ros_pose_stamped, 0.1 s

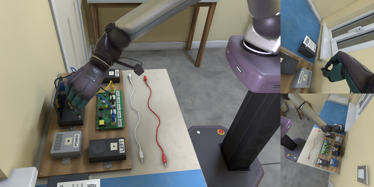R 693 263 204, 51 8 -86, 20 96 21, 0, tips 16 37 124, 16 58 125, 6 45 63, -10 43 56, -22 42 51. Base. Camera 545 690 656, -5 -74 -68, -100 4 3
pose: {position: {x: 0.6932, y: 0.2631, z: 0.2042}, orientation: {x: 0.126, y: 0.956, z: 0.076, w: 0.256}}
gripper: {position: 0.0000}
thumb: {thumb_x: 0.0162, thumb_y: 0.0371, thumb_z: 0.1242}
index: {index_x: 0.0163, index_y: 0.0580, index_z: 0.1249}
middle: {middle_x: 0.0065, middle_y: 0.0453, middle_z: 0.0629}
ring: {ring_x: -0.0105, ring_y: 0.0433, ring_z: 0.0558}
little: {little_x: -0.0220, little_y: 0.0419, little_z: 0.0509}
base: {forward: 0.0000, left: 0.0000, turn_left: 0.000}

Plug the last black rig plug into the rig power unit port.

pose: {position: {x: 0.7253, y: 0.2596, z: 0.1591}, orientation: {x: 0.044, y: 0.936, z: 0.054, w: 0.345}}
thumb: {thumb_x: 0.0182, thumb_y: 0.0580, thumb_z: 0.1153}
index: {index_x: 0.0197, index_y: 0.0374, index_z: 0.1153}
middle: {middle_x: 0.0064, middle_y: 0.0454, middle_z: 0.0629}
ring: {ring_x: -0.0107, ring_y: 0.0430, ring_z: 0.0556}
little: {little_x: -0.0214, little_y: 0.0412, little_z: 0.0512}
base: {forward: -0.0001, left: 0.0001, turn_left: 0.000}
